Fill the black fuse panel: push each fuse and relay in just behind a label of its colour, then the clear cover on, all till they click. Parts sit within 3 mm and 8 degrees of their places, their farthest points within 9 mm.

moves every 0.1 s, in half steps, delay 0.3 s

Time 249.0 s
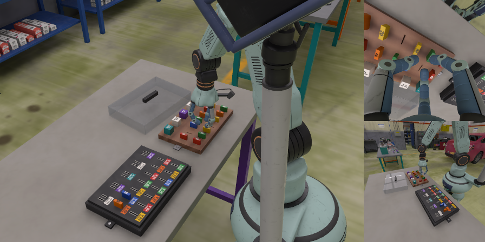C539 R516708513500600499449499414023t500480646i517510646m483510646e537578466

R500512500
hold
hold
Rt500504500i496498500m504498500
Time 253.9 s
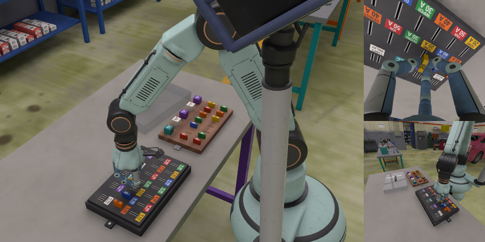C539 R456706438500600500449500414002t500487644i507505644m497505644e515580439

R497518502496512498500
R496520501496508498500
R497516500
R500518500
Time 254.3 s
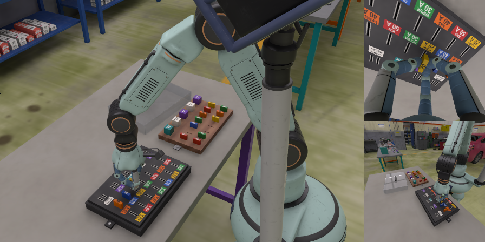C539 R456708438501600499446499416002t500487644i507505644m497505644e513581439

R500520500i463477457
R500522500t500534474
R500526500
Rt500534474
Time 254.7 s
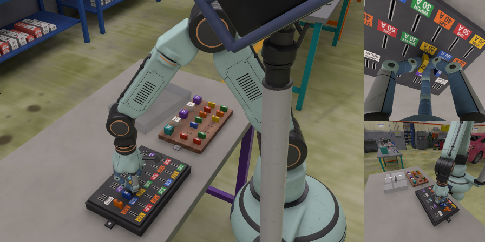C539 R455711438501600498445499417002t500487644i506505644m497506644e511583440

hold
hold
R500508500t500519489i477486482m523484480
R500500500t500499500i499500500m501500500
R500500500t500498500i501501500m499501500
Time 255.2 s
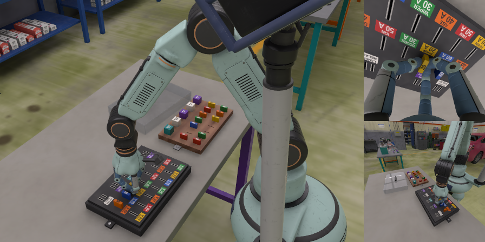C539 R455713438501600498445499417002t500488644i506505643m497506644e510583440

R500498500t500497500i503502500m497502500
R500486500t500498499
R501470502
R513458515t500499500m499500499
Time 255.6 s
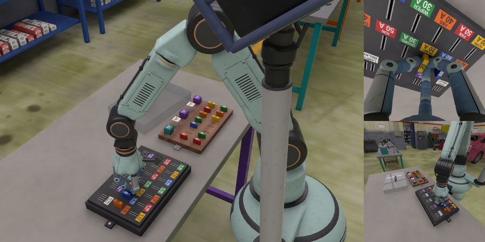C539 R455712438501600498445499417009t500484645i509507645m495508645e511583440

R528454532t500502500
R547464555i502501500m497500499
R561480574502498499500t500500501i505501501m492502501
R570492583t500497502i506502502m491502502
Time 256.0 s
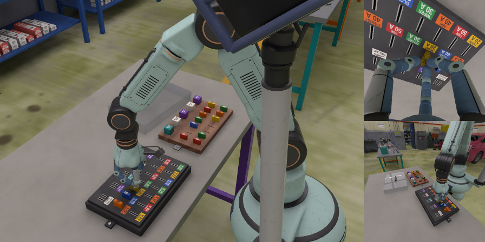C539 R458704441501600498445499417011t500483644i510508644m493508644e518579441

R570498583502498499500m493501502
R571500584t500497501i503501501
R571502584502498499500t500498501m498500501
R572502586503498500500
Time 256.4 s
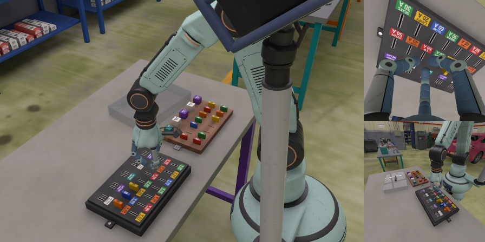C539 R472701459501600498446499416020t500482646i515509646m485510646e529574445

R570500583503498500500m499500500
R571500584
R569502586502498499500
R569504586502496499500
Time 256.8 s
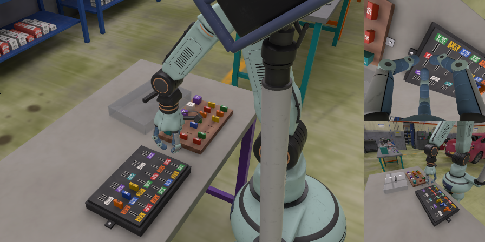C539 R488701477500600499447499415023t500480647i517510646m483510647e536573448

R569508586
R564522577503498500500
R553540566
R535556541
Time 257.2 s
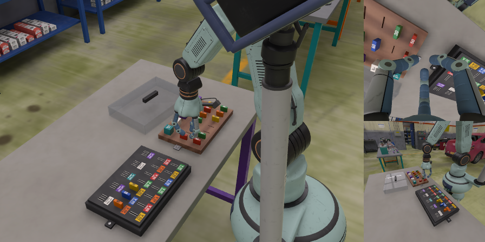C539 R503702496500600499449499414023t500480647i517510646m483510646e538573452

R512560516
R502548503
R500532500
R502514499
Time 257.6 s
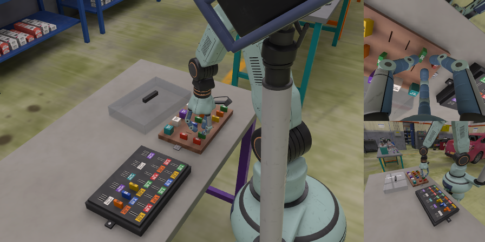C539 R511712506500600500449499414023t500480647i517510646m483510646e534577463

R500504500
R500500500
hold
Rt500505500i497498500m504498500
